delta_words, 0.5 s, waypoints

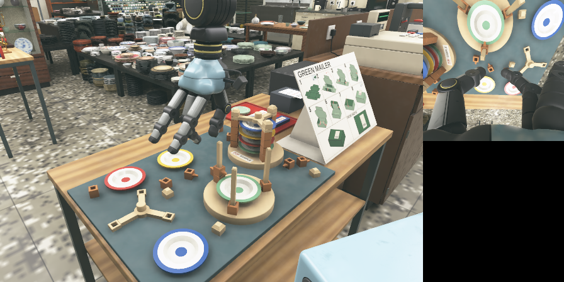R -17 302 616, -4 100 -4, -69 -6 -72, 32, tips 0 -29 175, 30 122 160, 0 27 178, -30 125 157. Camera 480, 0 47 88, 100 0 0

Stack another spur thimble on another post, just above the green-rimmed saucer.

R left 105 down 104 away 1 ccw 8t500500500i500502498m500500500r500500501
